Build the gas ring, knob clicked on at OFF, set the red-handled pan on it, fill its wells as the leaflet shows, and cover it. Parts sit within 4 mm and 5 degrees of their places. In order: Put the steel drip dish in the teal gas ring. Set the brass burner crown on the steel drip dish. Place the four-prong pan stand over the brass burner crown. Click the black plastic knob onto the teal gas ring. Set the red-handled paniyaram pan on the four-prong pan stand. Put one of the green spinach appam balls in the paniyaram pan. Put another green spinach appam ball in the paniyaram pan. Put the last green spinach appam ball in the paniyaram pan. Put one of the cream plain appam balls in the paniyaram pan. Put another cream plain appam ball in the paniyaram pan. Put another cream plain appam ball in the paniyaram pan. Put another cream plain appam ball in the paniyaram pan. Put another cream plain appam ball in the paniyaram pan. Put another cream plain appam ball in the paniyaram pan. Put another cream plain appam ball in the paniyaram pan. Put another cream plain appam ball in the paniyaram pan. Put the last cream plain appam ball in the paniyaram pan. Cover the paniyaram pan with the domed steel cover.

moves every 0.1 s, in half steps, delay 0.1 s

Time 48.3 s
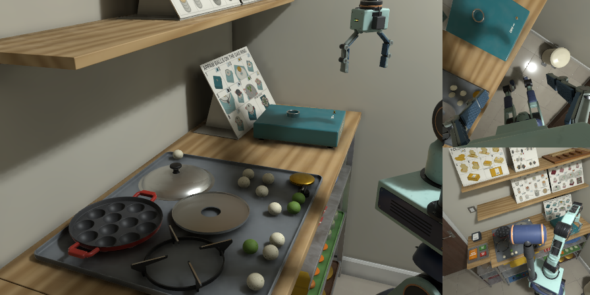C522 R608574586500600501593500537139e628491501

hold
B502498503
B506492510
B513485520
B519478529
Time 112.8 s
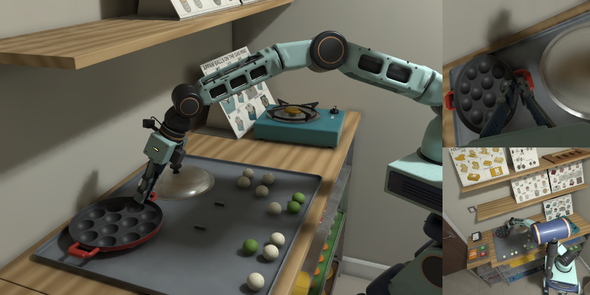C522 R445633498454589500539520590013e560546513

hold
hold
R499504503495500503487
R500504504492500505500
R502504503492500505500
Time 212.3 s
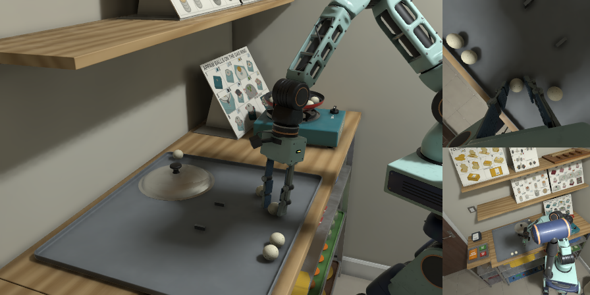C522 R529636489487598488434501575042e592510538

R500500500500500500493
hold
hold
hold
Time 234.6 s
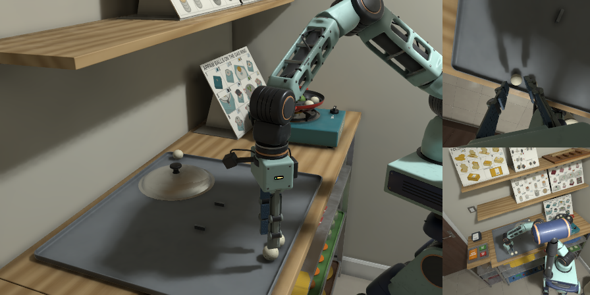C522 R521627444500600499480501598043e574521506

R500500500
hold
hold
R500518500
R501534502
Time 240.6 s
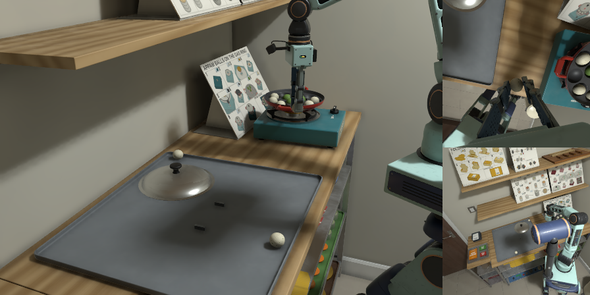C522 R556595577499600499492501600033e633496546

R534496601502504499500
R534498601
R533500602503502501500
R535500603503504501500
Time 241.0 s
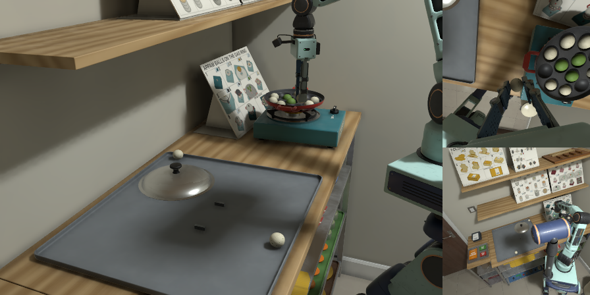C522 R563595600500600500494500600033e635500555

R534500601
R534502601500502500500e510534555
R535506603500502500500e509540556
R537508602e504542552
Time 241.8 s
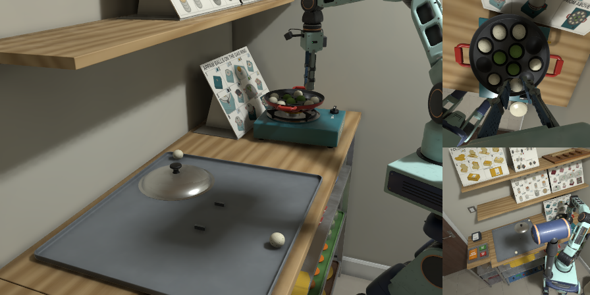C522 R578598642499600499497501600033e636517576

R508528524
R501534506
R499532498
R497524499
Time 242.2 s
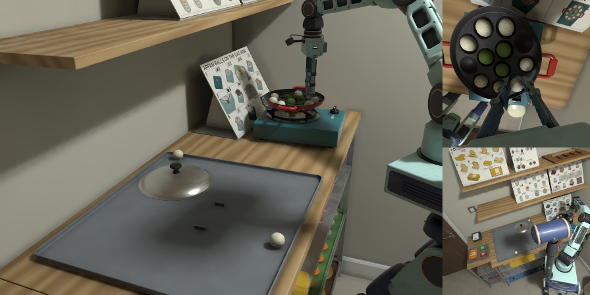C522 R579604645500600500497500600033e636520579

R500516500
R500510500500500500505
hold
hold
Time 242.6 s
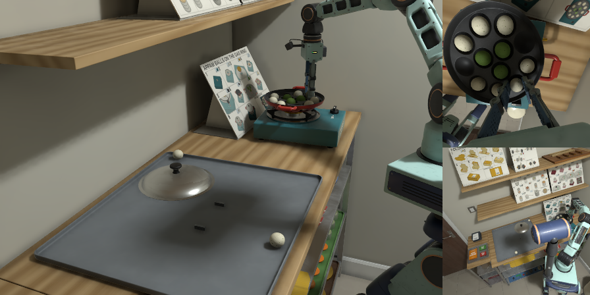C522 R579607645500600500497500600038e636521579

hold
hold
hold
hold
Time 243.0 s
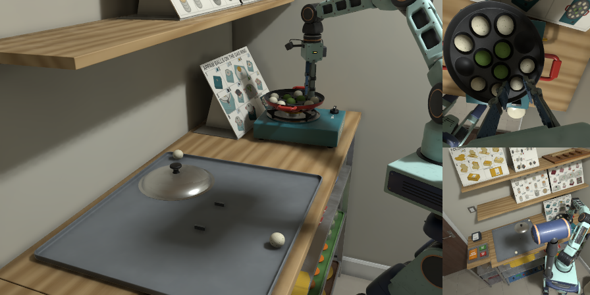C522 R579607645500600500497500600038e636521579

hold
hold
R500482500
R499462498
R497456492
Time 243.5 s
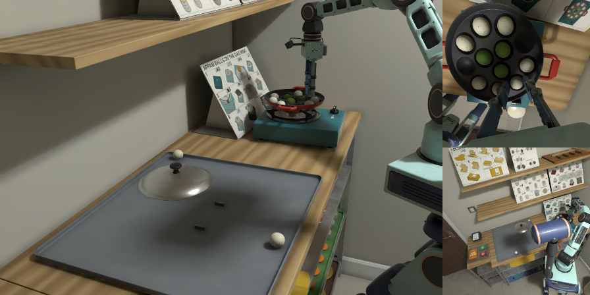C522 R579603645500600500497500600038e636520578

R496466482500500500504
R487476456
R479484428
R473492406
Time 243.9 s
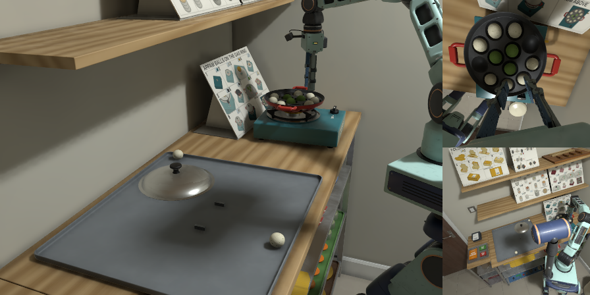C522 R576597636499600500497500600042e637513572

R470498399e509456450
R471500396e505460452
R471502396
R469504397
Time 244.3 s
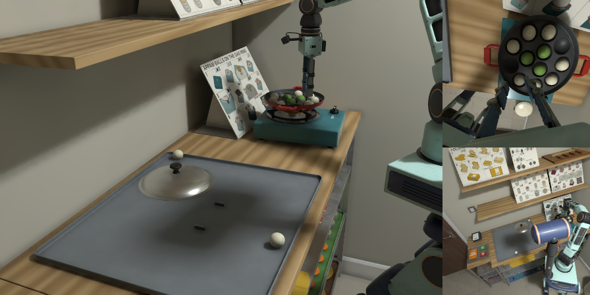C522 R570597613500600501497499600042e638503561

R469504392
R471504396
R469506397
R467506393
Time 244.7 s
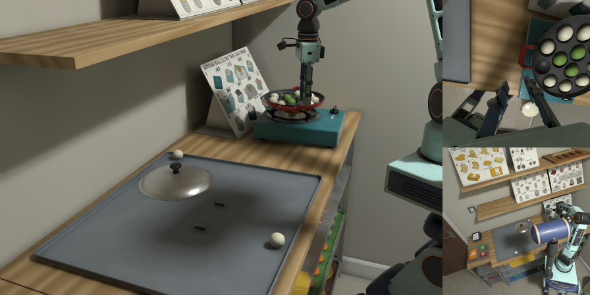C522 R563598590499600501497499600042e636497549

R468506395
R468506395
R469508397e489490471
R469508397
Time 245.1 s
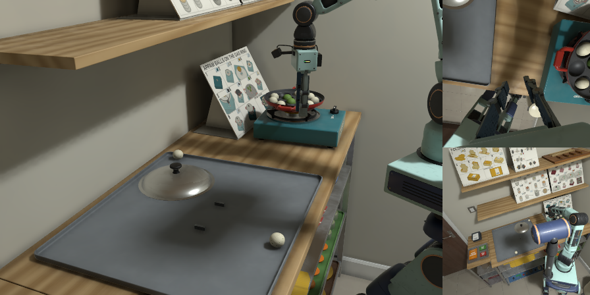C522 R556600567500600500497500600042e633493540

R470508399
R468508395
R468508395
R469510397
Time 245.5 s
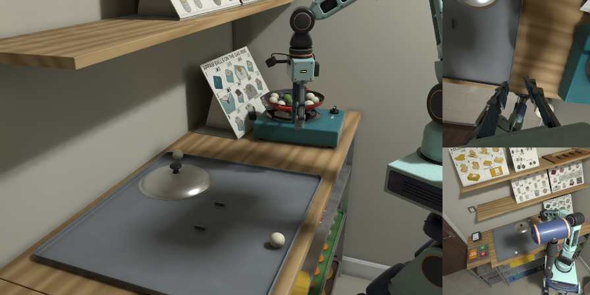C522 R550601544500600500497500600042e629492534

R468510400
R468512400
R467512398
R468516400
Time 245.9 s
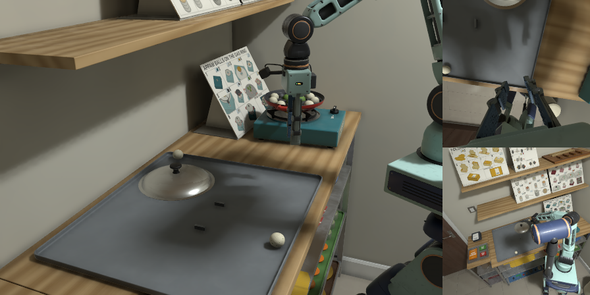C522 R544604521500600500497500600042e621494533

R467520398
R468526400
R469530401
R472534402
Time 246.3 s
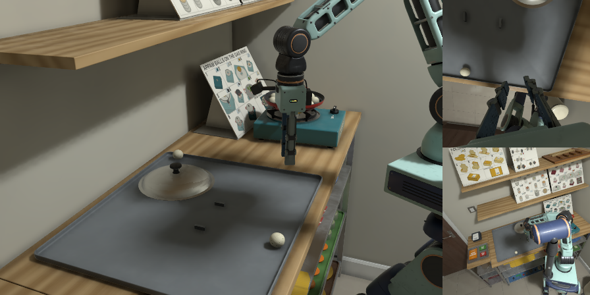C522 R537609499500600499497501600042e608498531

R472534402
R473536404e433534476
R473538404e433536471
R474538405e436538462
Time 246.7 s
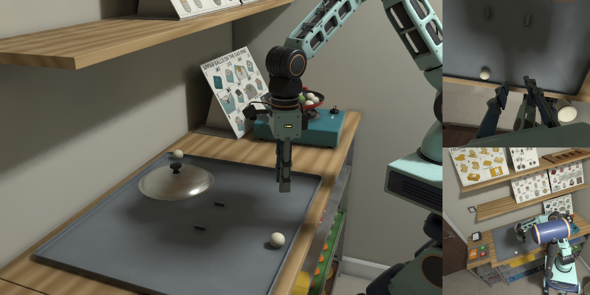C522 R532618478501600499497501600042e593506526

R474536408499500503500e445536457
R479530424e457532461
R485522441
R490516464
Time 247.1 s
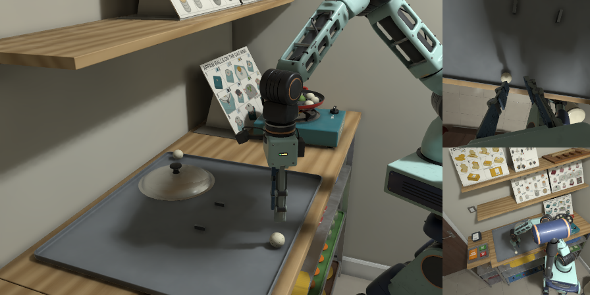C522 R527624461500600500498501600042e582513517

R493510474
R496508482
R497506488
R496504493
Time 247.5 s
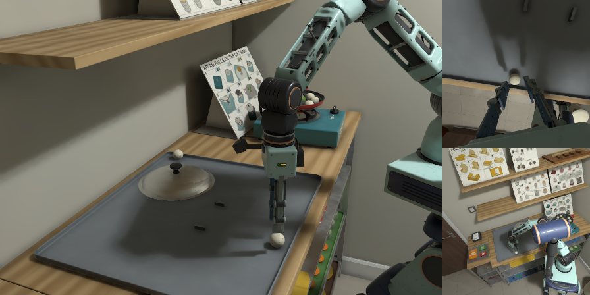C522 R526626456500600499498501600042e580515514

R498504497
R501502497
hold
hold
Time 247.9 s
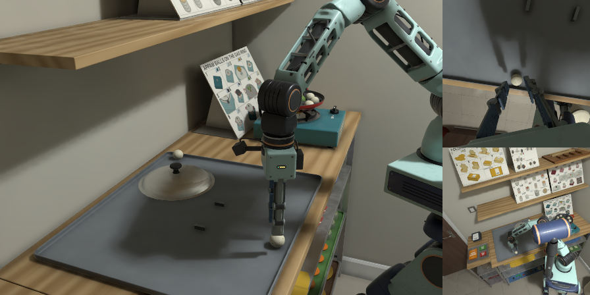C522 R526627455500600499497501600042e580515513

hold
hold
R500518500
R500534500
R500538500
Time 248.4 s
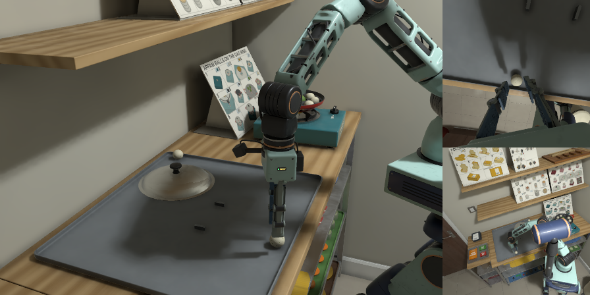C522 R526630455500600499497501600042e578517513

R500530500
R501522502
R500514500
R500510500
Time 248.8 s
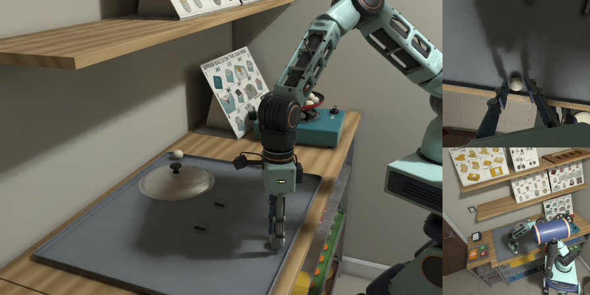C522 R526636455500600499498501600042e576519512

R500508500
hold
hold
R502500499500500500494
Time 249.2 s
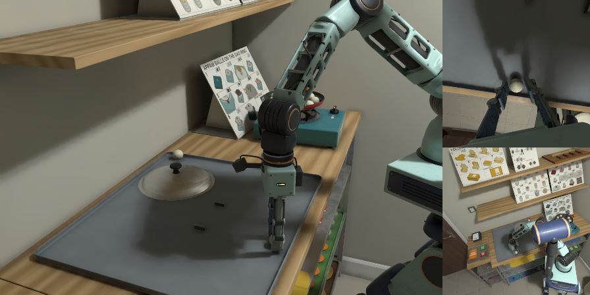C522 R526637456500600499497501600042e576519512

hold
hold
hold
R498500501500500500497
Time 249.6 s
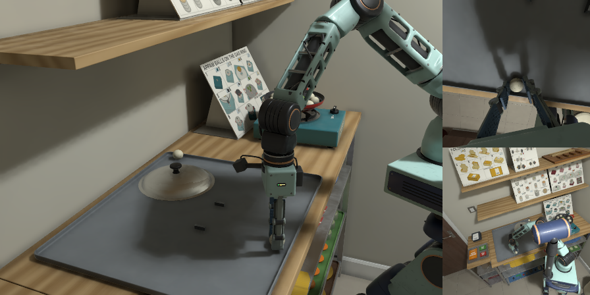C522 R526637455500600499497501600036e576519512

hold
R500500500
hold
hold
R500498500
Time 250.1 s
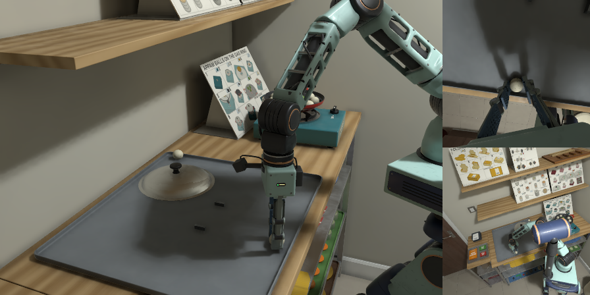C522 R526637455500600499497501600033e576519512

R500494500
R500484500
R500472500
R500462500
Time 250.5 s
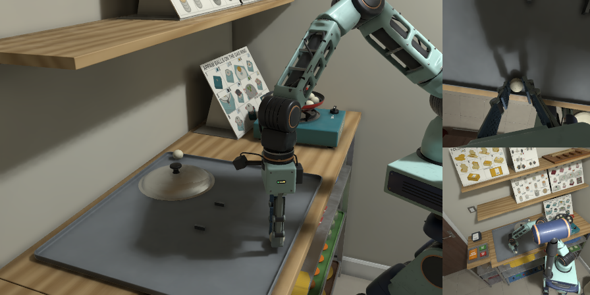C522 R526633455500600499497501600033e577518512

R500462500
R500470500
R500478500
R500488500
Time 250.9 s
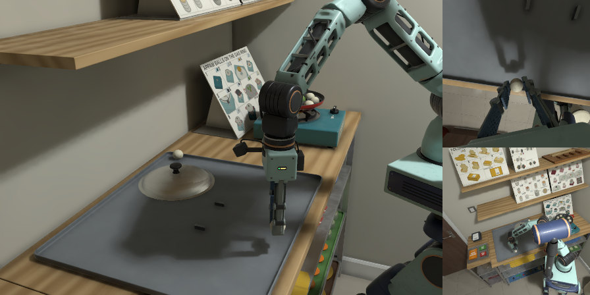C522 R526627455500600499497501600033e580515513

hold
hold
hold
R506492525500502500500e508492521
R512482554500504500500
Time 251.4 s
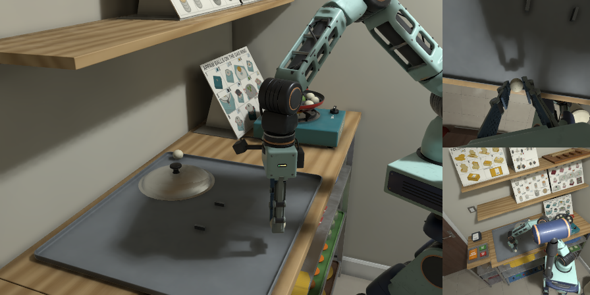C522 R527625457500600499498501600033e581514515

R517476581500510500500
R523474594500516500500
R526472602500518500500
R527472604501518497500
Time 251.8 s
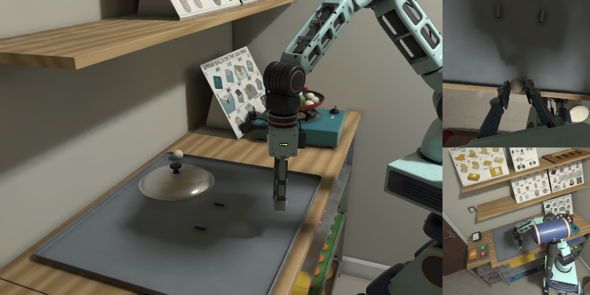C522 R531620477499600499508501600033e593505524

R527472604501520497500
R526472602502520499500
R526472602502522499500
R526472602502524499500e557478519
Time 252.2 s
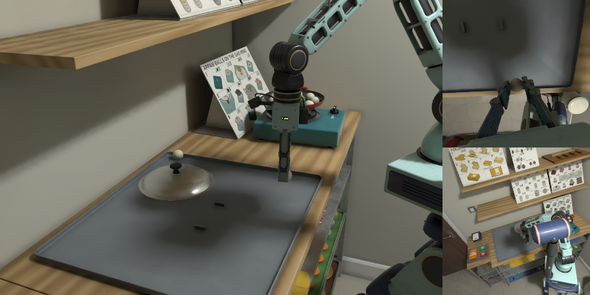C522 R536613500499600499523501597033e607498530

R526472602501526497500e553480514
R526470602501526497500e552482503
R526470602502526499500e549484500
R526470602502528499500
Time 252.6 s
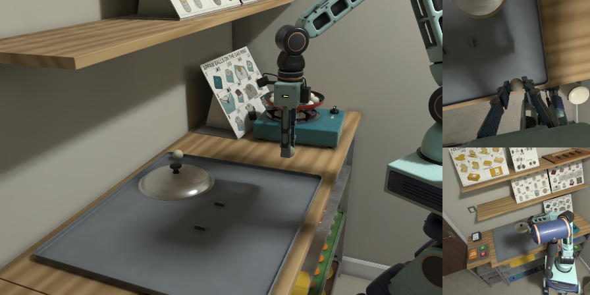C522 R541607522499600499542501591033e619494532

R525472605502530499500
R524474603500528500500
R525474605500528500500
R525476605502528499500
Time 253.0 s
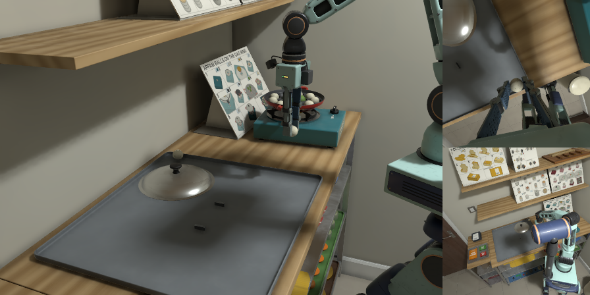C522 R547601545499600499560502580033e625492532

R523480606502530499500
R521484607502528499500
R523486608502526499500
R521486607502524499500
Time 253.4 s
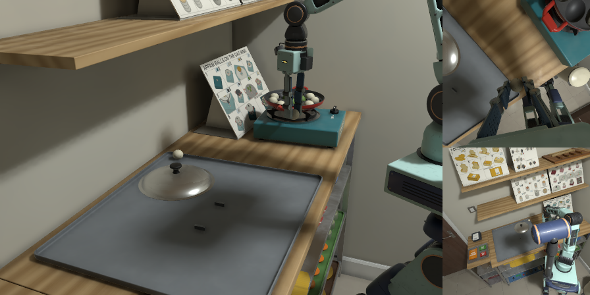C522 R551597569499600499576501565033e627494537

R520488605503524501500
R521490607501524502500
R523492606500522500500
R523496608502520499500e500524554
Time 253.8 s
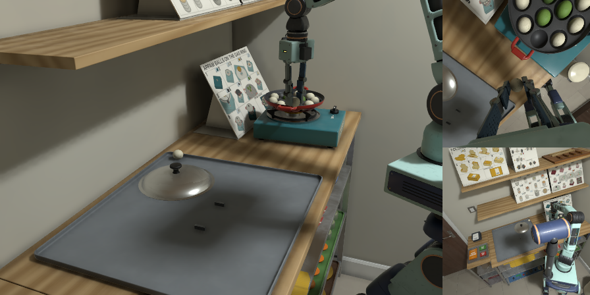C522 R556595592499600499586501551033e627497546

R520502605502518499500
R521508602503518501500
R516518582503514501500
R513526558500510500500
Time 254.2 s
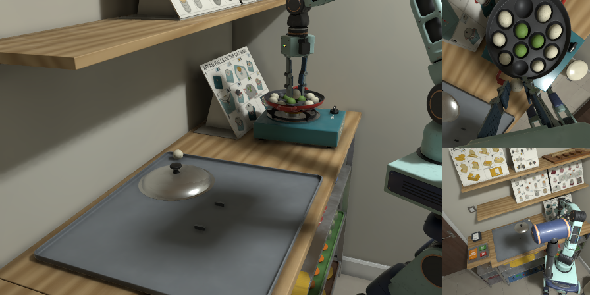C522 R560597613499600500592501539033e625504558

R505536530500506500500
R502540511
R499534498
R499524498
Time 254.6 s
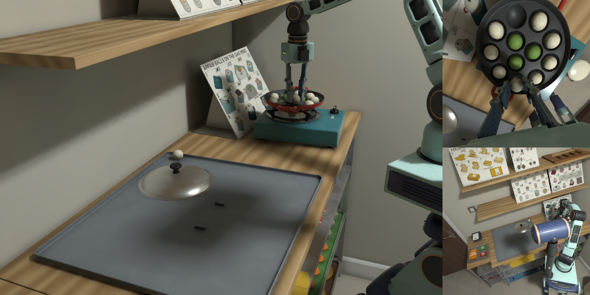C522 R561605617499600499593501537033e624507562

R500514500
R500508500500500500505
R500504500
hold
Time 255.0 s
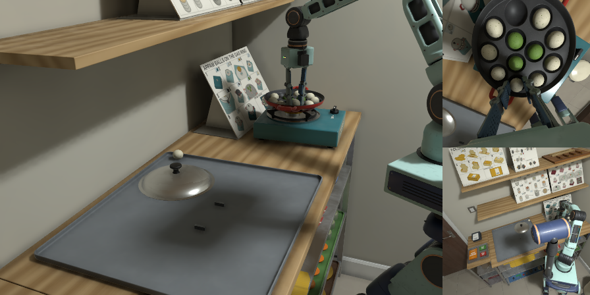C522 R561607617499600500593501537038e624507563

hold
hold
hold
hold
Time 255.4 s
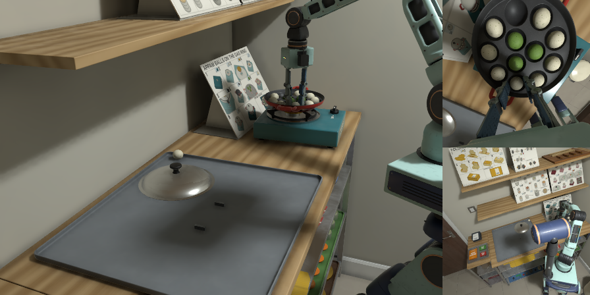C522 R561607617499600500593501537038e624507563

hold
hold
hold
hold
R500482500
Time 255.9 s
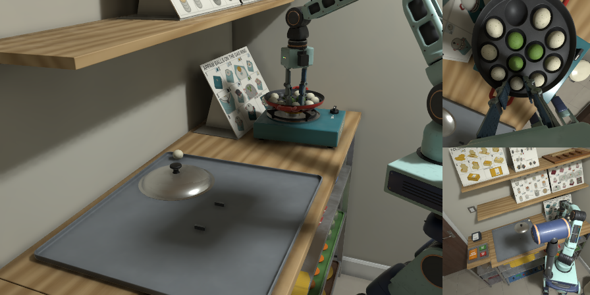C522 R561607617499600500593501537038e624507563

R500464500
R498460497503500501500
R492468491503498501504
R472476477506494501500
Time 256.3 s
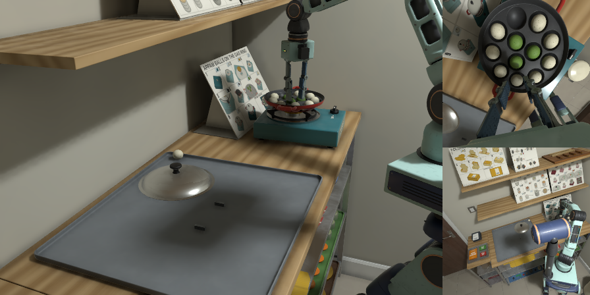C522 R560599616499600501593501537039e625505560

R451482462510490501500
R431488446513486502500
R420494439514482503500
R414504438515478505500e474496476
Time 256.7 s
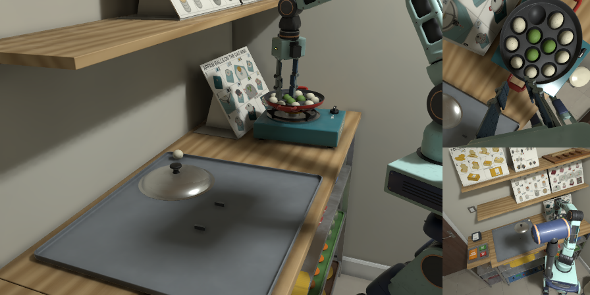C522 R546597606497599509589499547042e620502553

R414514441517478504500e469502484
R413528448515478505500
R414540452513474506500
R415548461513472506500
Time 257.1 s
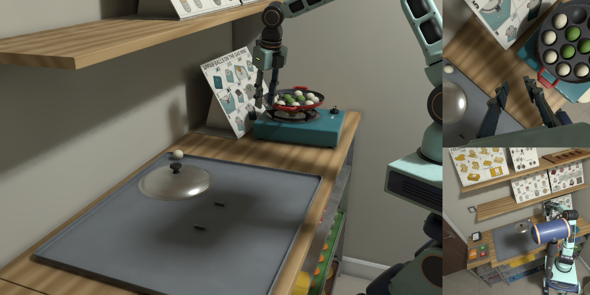C522 R528602593491598519579495561042e612504551

R412552465513472506500
R410552469511472507500
R409548474509472506500
R405544476509472506500
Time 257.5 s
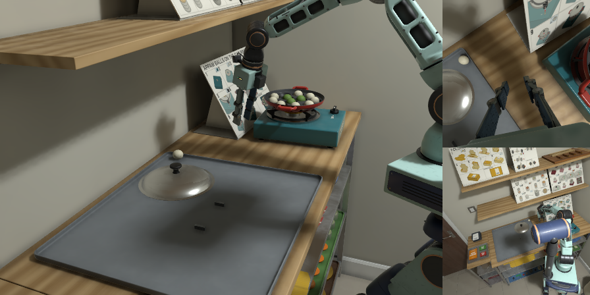C522 R508613586482595524565492576042e600511551

R402540478509474506500
R397532479506476506500
R398524483505478504500
R398520483504478502500
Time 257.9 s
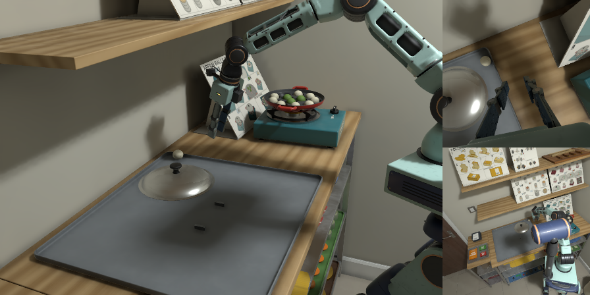C522 R486620581475594525550490586042e586524552

R401518484504480502500e439578500
R417512488501484502500
R434508492501488502500
R452504495501492502500
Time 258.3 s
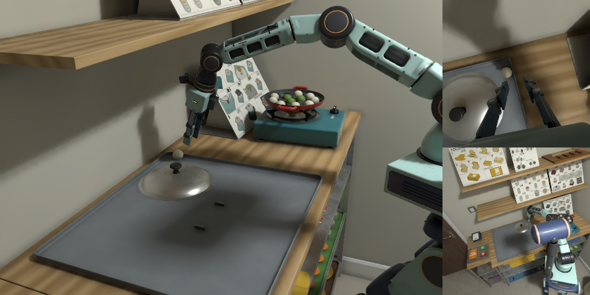C522 R468624578472593523539489591042e573540550

R466504495501494502500
R480502498
R487502498
R490502499500498500500
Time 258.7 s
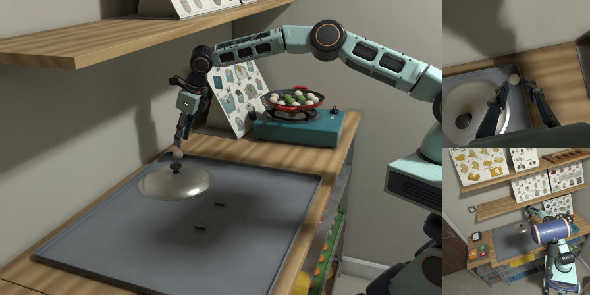C522 R463624577471593522537489592042e569545548

R493502500
R496500500
hold
hold
hold
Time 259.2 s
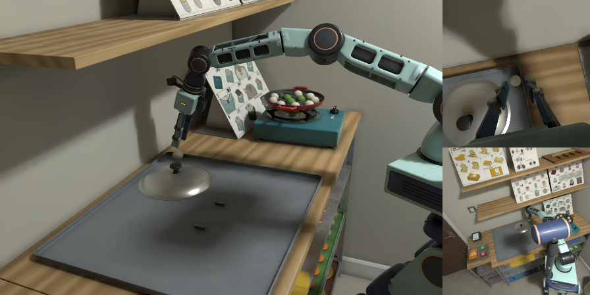C522 R462625577471593522536489593042e569547548

hold
R498502501495506503500
R497504502489512505500
R494508506487516506500
R493512504487516506500
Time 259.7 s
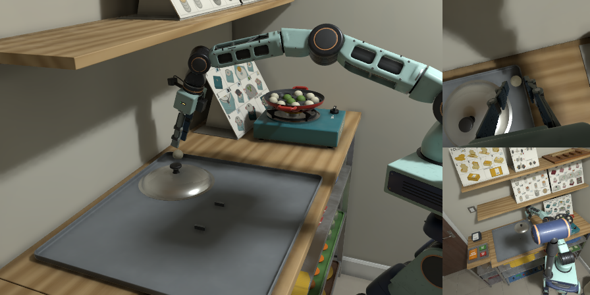C522 R462625577470594519542495591042e568549549

R492524503490510504500
R492534503
R494534501498502501500
R497528502
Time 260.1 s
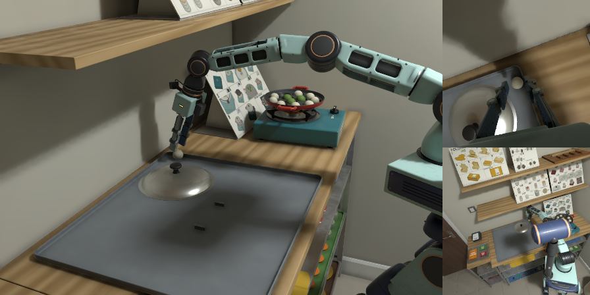C522 R460631578470594516547501588042e567554549

R497518502
R497512499
R496508498
R497504495
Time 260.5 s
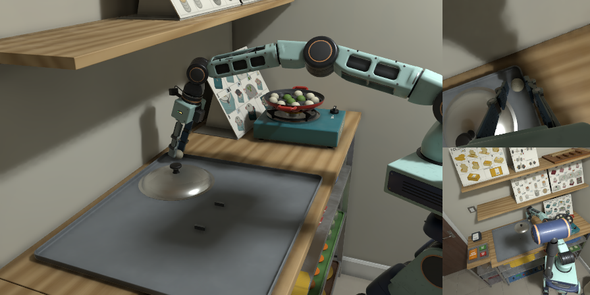C522 R459634578469594515548501588042e566556549

R494502490
R491498485
R489500483
R492500484
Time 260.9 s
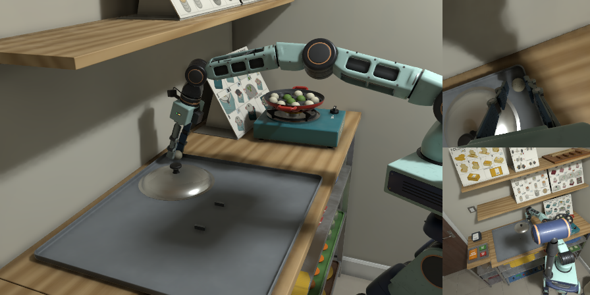C522 R458635576469594515548501588042e565558547

R494498487
R497492492
R502484496
R508478497
